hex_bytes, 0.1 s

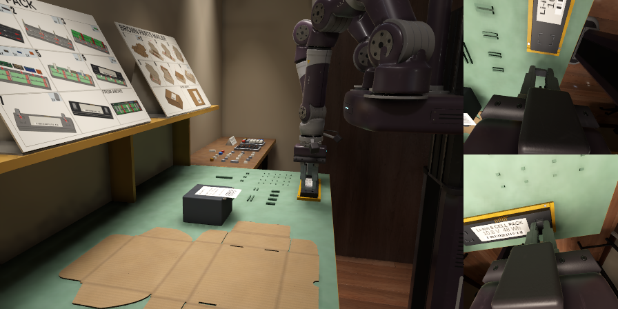R 300 340 1300, -1 100 0, 23 0 97, 13. L 241 322 1072, 0 100 -1, 96 0 -28, 23. Base. Camera 384, 0 21 98, 100 -1 0

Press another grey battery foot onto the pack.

7F37FD83A800800800FFF7FF8067FD800800800DBF800800800
